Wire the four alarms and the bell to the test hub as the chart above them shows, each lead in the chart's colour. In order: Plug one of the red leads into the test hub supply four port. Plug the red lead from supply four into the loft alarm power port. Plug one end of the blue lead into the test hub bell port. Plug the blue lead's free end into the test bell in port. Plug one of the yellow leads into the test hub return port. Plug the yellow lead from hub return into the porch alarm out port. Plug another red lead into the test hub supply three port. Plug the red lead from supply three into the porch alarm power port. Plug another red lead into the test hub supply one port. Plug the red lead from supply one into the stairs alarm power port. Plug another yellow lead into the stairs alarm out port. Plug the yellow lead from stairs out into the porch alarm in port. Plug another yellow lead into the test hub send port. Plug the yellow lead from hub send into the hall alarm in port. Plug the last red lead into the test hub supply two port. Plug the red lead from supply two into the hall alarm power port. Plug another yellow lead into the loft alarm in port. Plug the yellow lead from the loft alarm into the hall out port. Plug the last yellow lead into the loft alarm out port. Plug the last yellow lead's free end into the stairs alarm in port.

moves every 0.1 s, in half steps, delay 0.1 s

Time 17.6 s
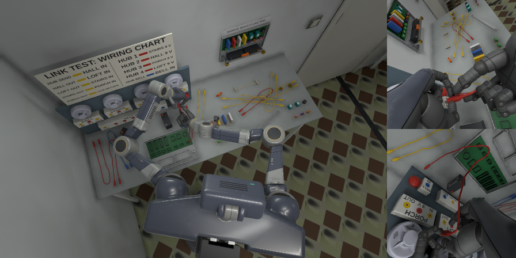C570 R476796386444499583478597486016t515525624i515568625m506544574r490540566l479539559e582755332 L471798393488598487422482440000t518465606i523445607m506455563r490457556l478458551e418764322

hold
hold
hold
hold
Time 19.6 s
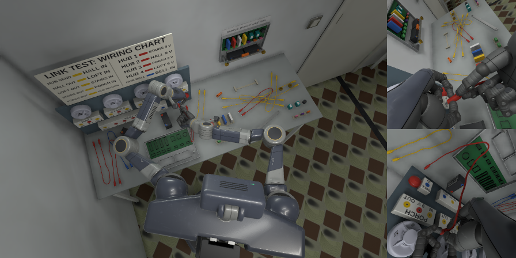C570 R476795385444499583478597486000t515537624i516557625m506544574r490540566l479539559e582755332 L471798393488598487422482440000t520465606i521445607m506455563r490457556l478458551e418764322

Rt500503499i501494499m500500497
Rm500500497r500500497l500500498
Rm500500497l500501498
Rt500504499i501494498m500500497r500501498
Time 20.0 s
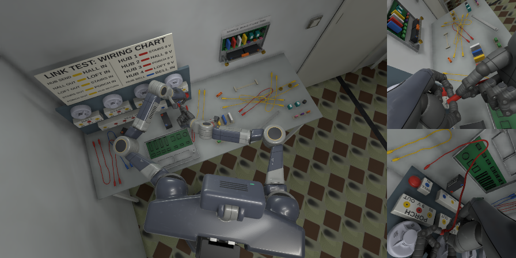C570 R476795385444499583478597486000t515537624i516555626m506544570r490540562l479539556e582755332 L471798393488598487422482440000t520465606i521445607m506455563r490457556l478458551e418764322

Rr500501498
Rt500505499m500500498 Lt501493497i499507496
Rl500501499 Lt500499500i500501500
Rr500501499 Lt500501500i500499500
Ri501493498 Lt500503500i501497500
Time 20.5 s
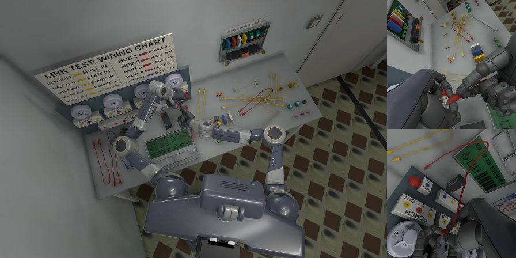C570 R476795385444499583478597486000t515537624i517555626m506544567r490541560l478540554e582755332 L471798393488598487422482440002t520466607i521444608m506455563r490457556l478458551e418764322

Rt500506498m500500499 Lt501504500i501497500
Rr500500499 Lt500507501i500492500m500501502r500501502l500501501
Rl501500499 Lt498506500i498491500m500501506r500502504l500502503
Ri501493497 Lt498503499i497493500r500504505l501502506
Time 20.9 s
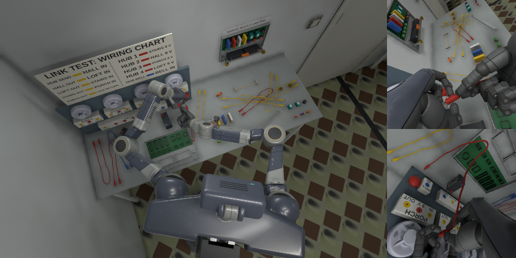C570 R476795385444499583478597486000t515537624i517554626m506544566r490542559l478541554e582755332 L471798393488598487422482440010t520472607i522438608m506456564r490457557l478458552e418764322

Rm500500499 Lt498500499i497497500m500500506r500502506l501501503
Rt501507498r500501499 Lm500500506r500500504
Ri501492498 Li498500500r500499503l500500502
Lm500500503r500500502l500500502
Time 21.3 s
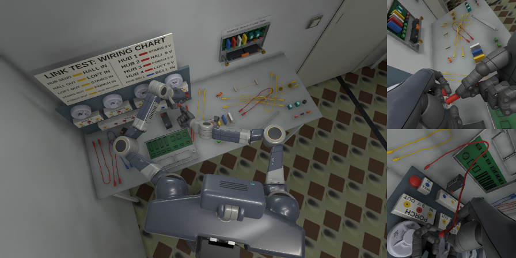C570 R476795385444499583478597486000t515537624i516554625m506544566r490542559l479541553e582755332 L471798393488598487422482440014t518473606i518433607m506456572r490460563l478460556e418764322

Lr500500502
Rm500501499l500500499 Lr500500502l500500502
R502490498t500508498i501491497r500500499 L500496500
R500474502500498500500 L497490505
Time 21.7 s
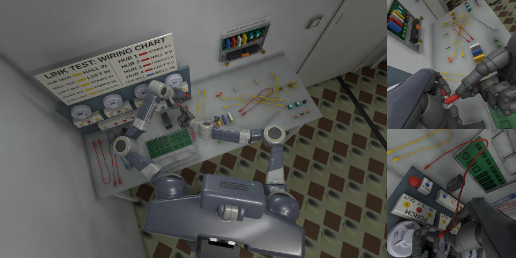C570 R476795385444499583478597486000t515537624i516554626m506545565r490542558l479541553e582754332 L471798393488598487422482440014t518473606i517433607m506456574r490460565l478460558e418764322

R497450509m500500499 L494478511l501501501
R494422517500498500500 L487464518
R493404519500496500500 L485456520
R494400517500496498500e491448493 L489462518e512470514
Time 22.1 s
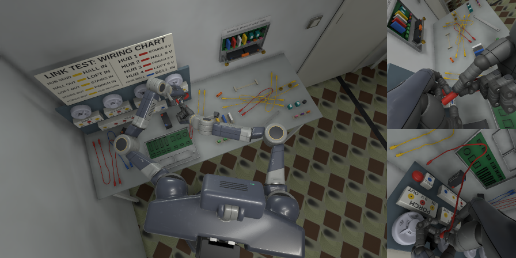C570 R475782388442499582478597486000t515537624i516554626m506545564r490542557l479541552e581746331 L468793397488598487422482440014t518473606i517433607m506456574r490460566l479461560e420760325

R498416502500496498500e495456493 L494474511
R503444481e507470493 L498486502
R511472464
R515488451500500502500
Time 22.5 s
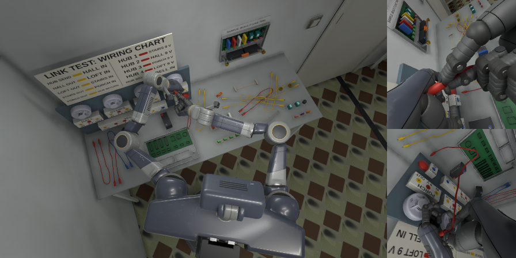C570 R474767387440500580480597485000t515537624i516554626m506545564r490542557l479541552e582738330 L467788399488598487422482440014t518473606i517433607m506456574r490460566l479461560e421757326

R516496445
R516498445
R513500452
R511500466
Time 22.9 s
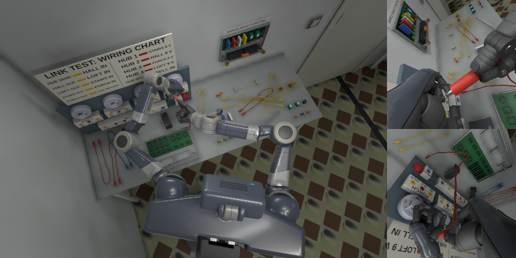C570 R477766376440500580479597485000t515537624i516554626m506545564r490542557l479541552e587736329 L467788399488598487422482440014t518473606i517433607m506456574r490460566l479461560e421757326

R507498479
hold
hold
hold
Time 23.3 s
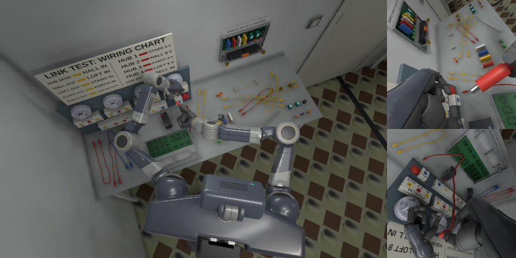C570 R478766373441500580479597485000t515537624i516554626m506545564r490542557l479541552e588735328 L467788399488598487422482440014t518473606i517433607m506456574r490460566l479461560e421757326

hold
hold
hold
hold
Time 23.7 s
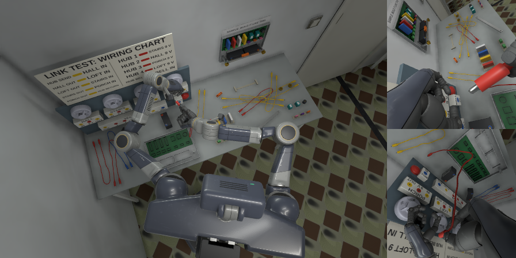C570 R478766373441500580479597485000t515537624i516554626m506545564r490542557l479541552e588735328 L467788399488598487422482440014t518473606i517433607m506456574r490460566l479461560e421757326

hold
hold
hold
hold
